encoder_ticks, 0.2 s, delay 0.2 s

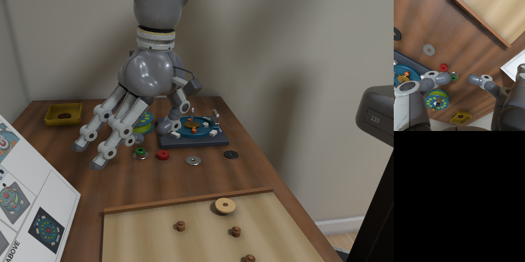R joints 53 34 45 110 -54 54 -27, 562 -171 878, 6 -8 -99, 89 45 2, 35, tips 0 -31 158, 30 125 157, 0 28 160, -30 125 157. Torso joints 698. Base. Camera 639 310 1143, -30 -84 -46, -95 32 5
2653,2439,2562,3302,1436,2662,1741,35,0,-31,158,30,125,157,0,28,160,-30,125,157,698,0,0,2048

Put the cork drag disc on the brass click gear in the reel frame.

2627,2366,2599,3414,1512,2633,1887,35,0,-30,158,30,124,157,0,28,160,-30,125,157,698,0,0,2048
